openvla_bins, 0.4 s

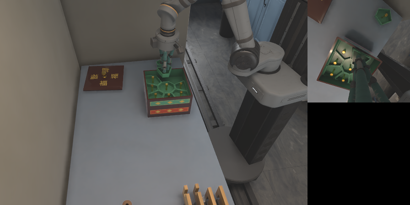R 54 -166 1124, -2 64 77, 17 -76 63, 12. Base. Camera 856, 0 -69 -73

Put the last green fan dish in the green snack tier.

127 147 148 128 128 128 18 128 128 128
